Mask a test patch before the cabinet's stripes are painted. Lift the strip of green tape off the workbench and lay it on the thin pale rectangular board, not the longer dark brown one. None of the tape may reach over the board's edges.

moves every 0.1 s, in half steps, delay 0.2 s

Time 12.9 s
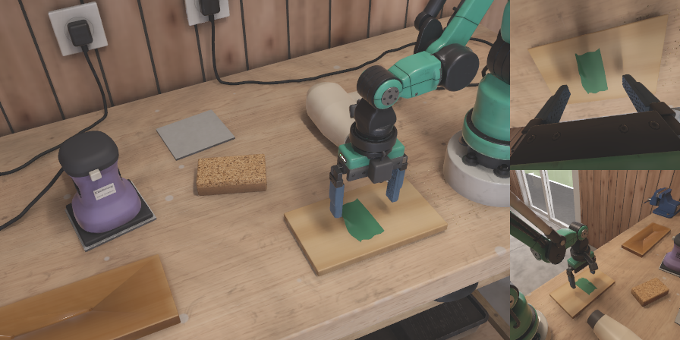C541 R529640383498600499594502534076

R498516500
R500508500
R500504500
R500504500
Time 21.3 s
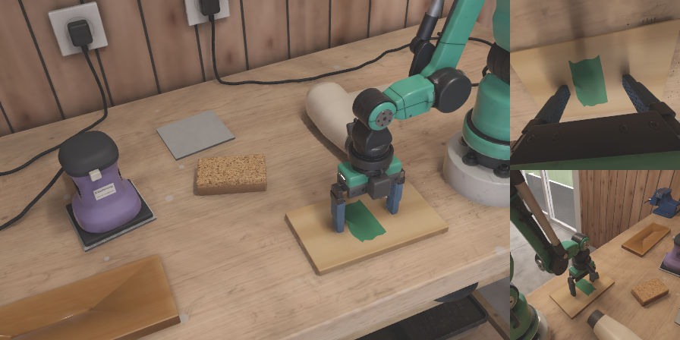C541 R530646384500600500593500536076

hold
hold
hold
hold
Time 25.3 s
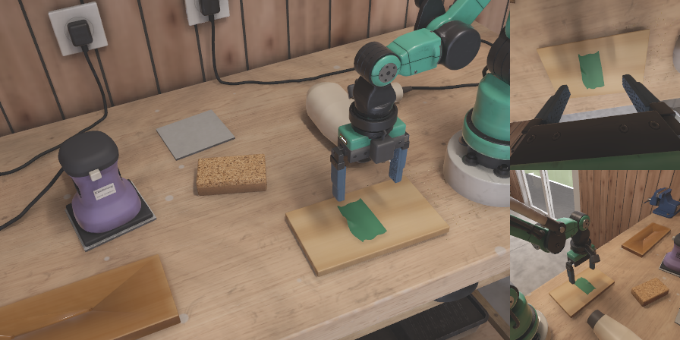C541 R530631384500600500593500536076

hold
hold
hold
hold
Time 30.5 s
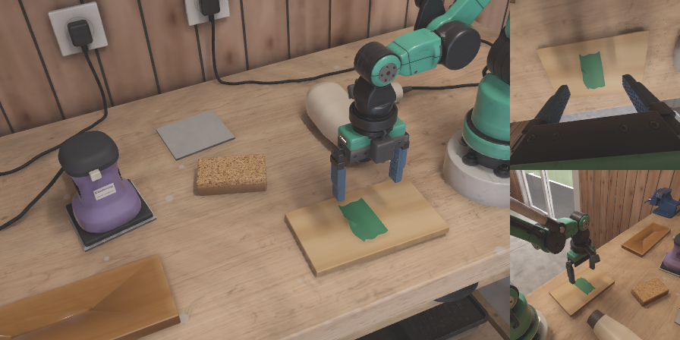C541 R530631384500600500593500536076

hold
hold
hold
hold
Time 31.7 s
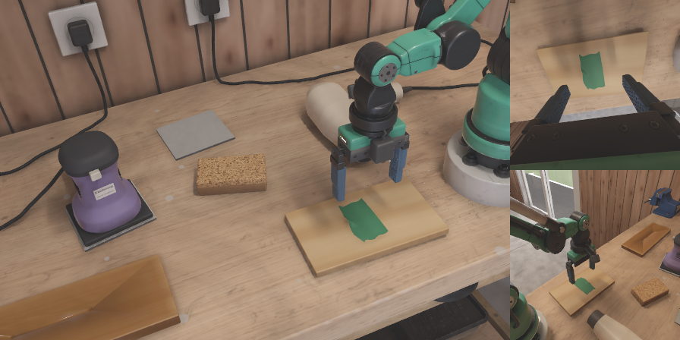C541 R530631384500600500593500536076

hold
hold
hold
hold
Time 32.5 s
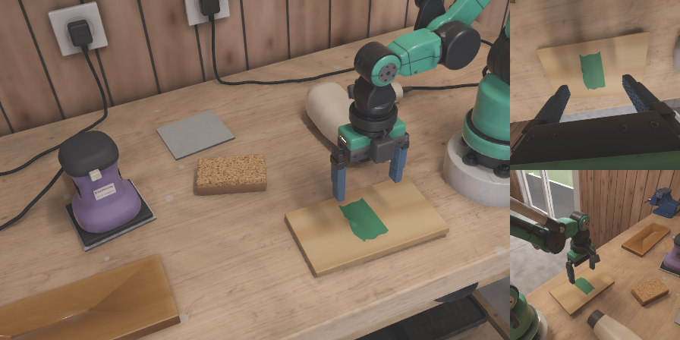C541 R530631384500600500593500536076

hold
hold
hold
hold
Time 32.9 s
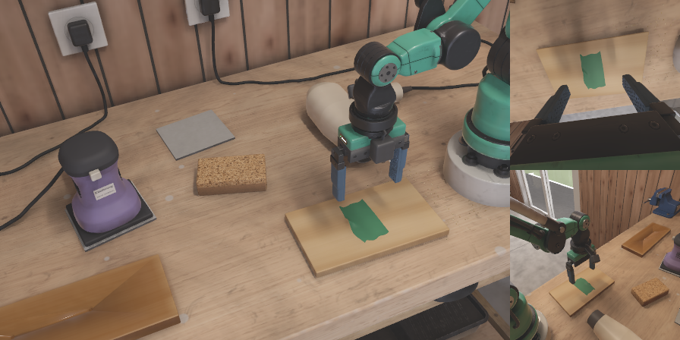C541 R530631384500600500593500536076

hold
hold
hold
hold
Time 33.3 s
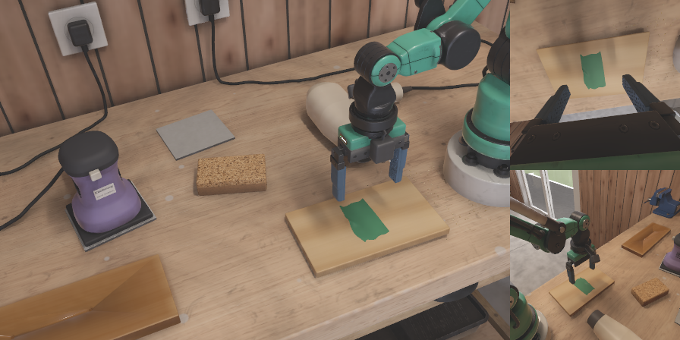C541 R530631384500600500593500536076

hold
hold
hold
hold
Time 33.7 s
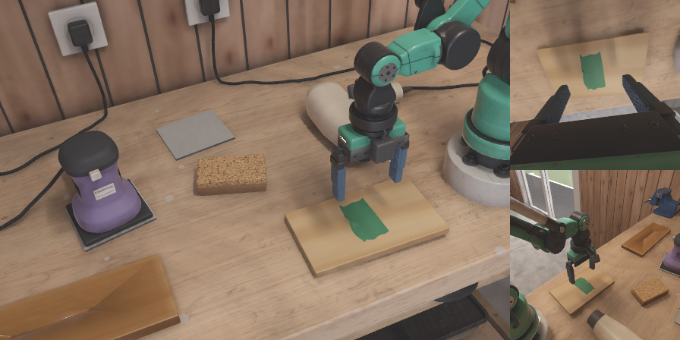C541 R530631384500600500593500536076

hold
hold
hold
hold
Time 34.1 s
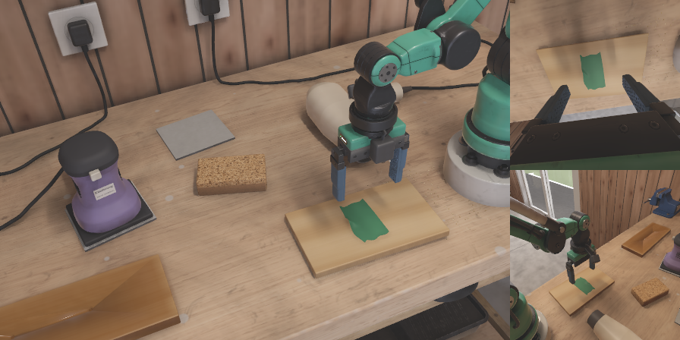C541 R530631384500600500593500536076

hold
hold
hold
hold
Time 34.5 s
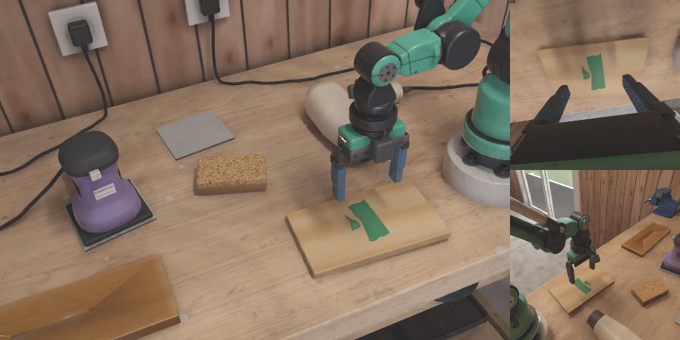C541 R530631384500600500593500536076

hold
hold
hold
hold
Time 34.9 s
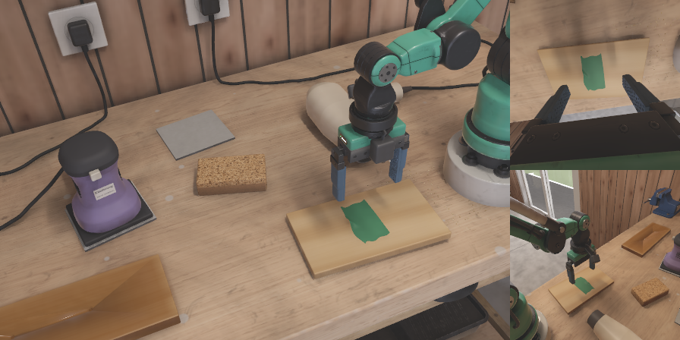C541 R530631384500600500593500536076

hold
hold
hold
hold
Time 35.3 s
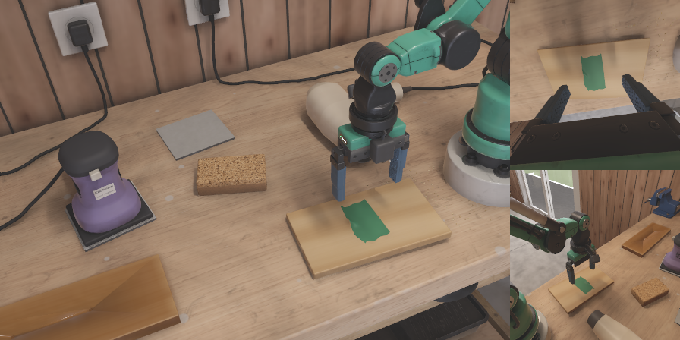C541 R530631384500600500593500536076

hold
hold
hold
hold
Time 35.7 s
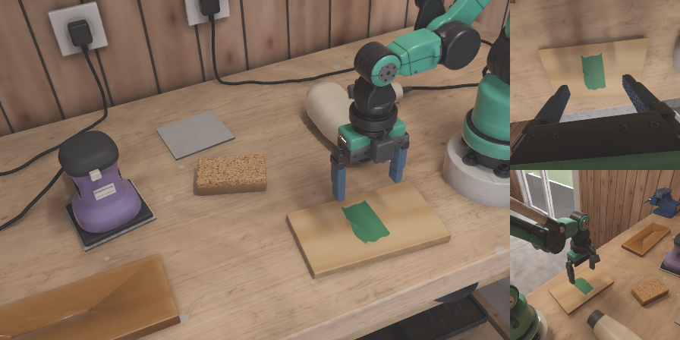C541 R530631384500600500593500536076

hold
hold
hold
hold
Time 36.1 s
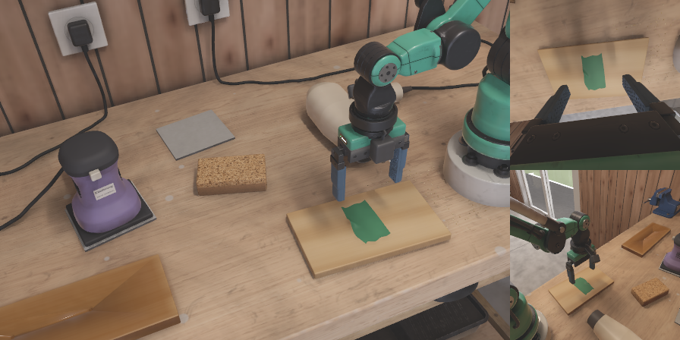C541 R530631384500600500593500536076

hold
hold
hold
hold
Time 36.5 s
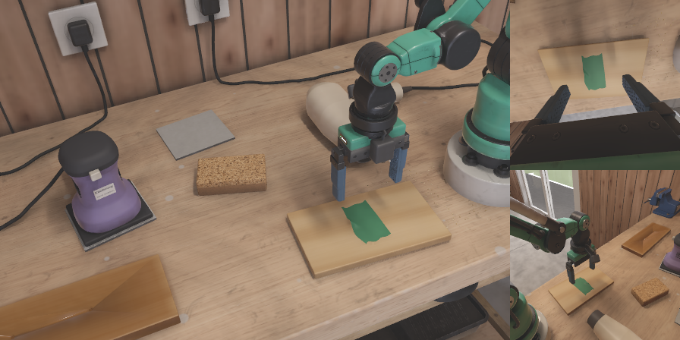C541 R530631384500600500593500536076

hold
hold
hold
hold
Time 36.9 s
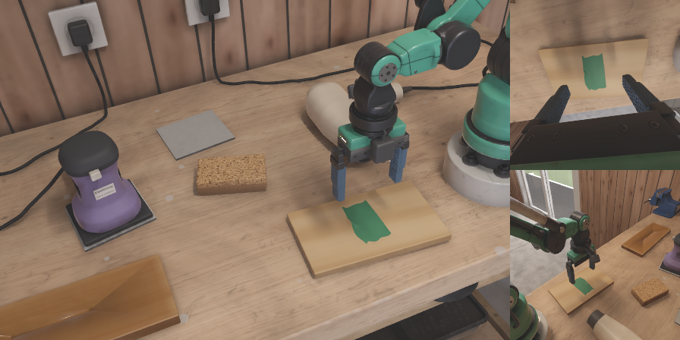C541 R530631384500600500593500536076

hold
hold
hold
hold
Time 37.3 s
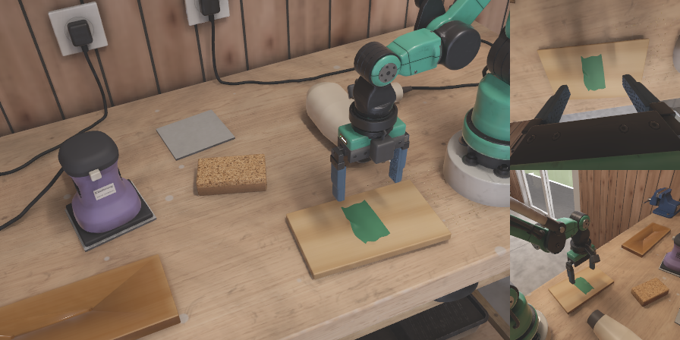C541 R530631384500600500593500536076

hold
hold
hold
hold
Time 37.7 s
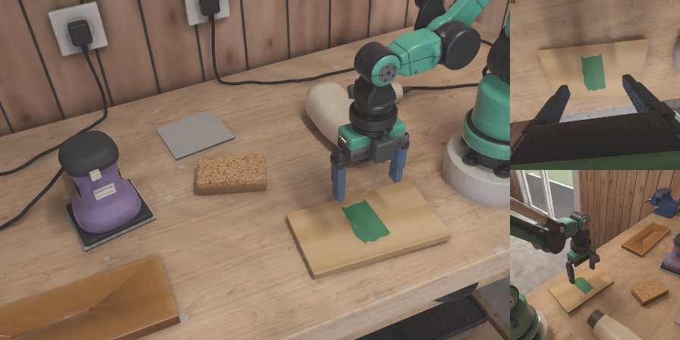C541 R530631384500600500593500536076

hold
hold
hold
hold
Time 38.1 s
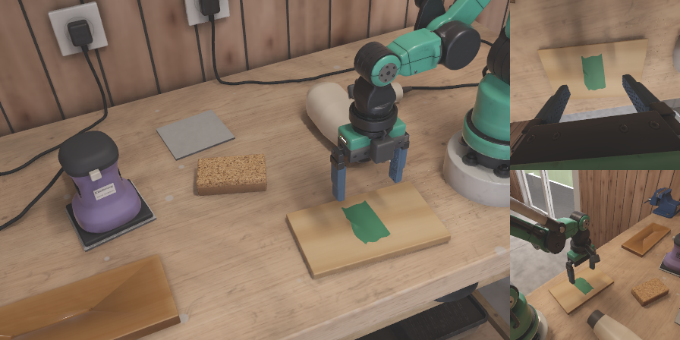C541 R530631384500600500593500536076

hold
hold
hold
hold
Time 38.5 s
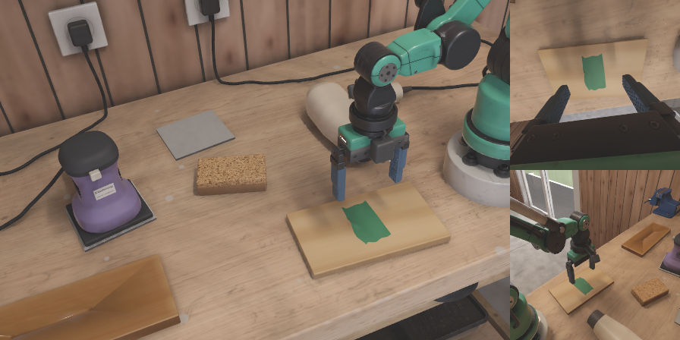C541 R530631384500600500593500536076

hold
hold
hold
hold
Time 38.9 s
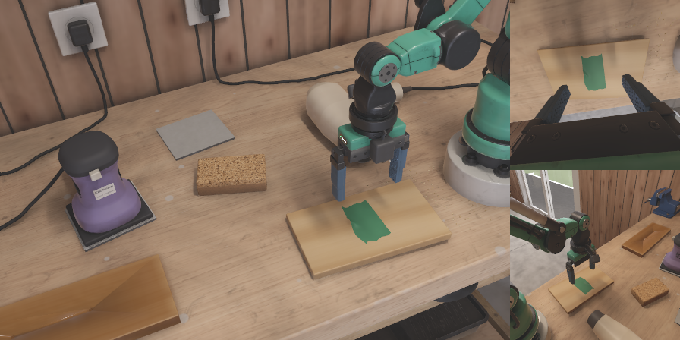C541 R530631384500600500593500536076

hold
hold
hold
hold
